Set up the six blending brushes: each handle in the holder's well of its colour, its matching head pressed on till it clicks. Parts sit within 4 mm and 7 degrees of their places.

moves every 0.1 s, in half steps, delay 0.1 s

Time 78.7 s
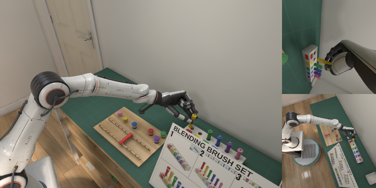C538 R557681429569544442561508579012t521551676i533584678m508584677r486561579l469559572e422593382

R542504488496520482500
R530514490497516485500
R520518492497510487500
R511520497497504492500
R503514499
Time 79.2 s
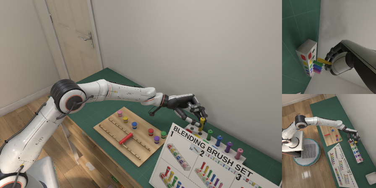C538 R566684426563534430574502567012t521551676i533584678m508584677r486561579l469559572e431607390

R500506500
hold
hold
R499500497
R498504499503500499500
R498508499505500498500
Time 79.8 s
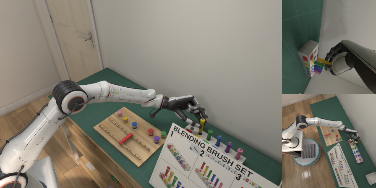C538 R567686426564533430574501568012t521551676i533584678m508584677r486561579l469559572e432608390

R498510499504500497500
R499510497503500499500
R499510497
R499508497
R498508499
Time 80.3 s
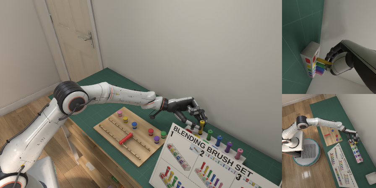C538 R567689426564534431574498568012t521551676i533584678m508584677r486561579l469559572e433609391

R498508499
R498510499
R499510497
R499508497
R499510497
